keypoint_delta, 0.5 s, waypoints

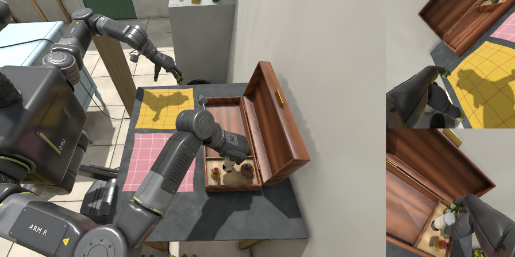R 101 550 291, 3 100 0, 100 -3 1, 29, tips 16 24 125, 25 67 125, 7 68 125, -10 43 56, -22 42 51. L -142 592 714, 0 100 0, -99 0 16, 96, tips 15 12 123, 24 -105 124, 6 -106 125, -10 -40 66, -22 -39 59. Base. Camera 670, -3 81 59, 100 4 0

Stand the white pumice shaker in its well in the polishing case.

R499528501514500496485501496t502519495i498490497m500491497r500500500l501500500 Lt500500500i500500500m500500500r500500499l500500500 B500500500
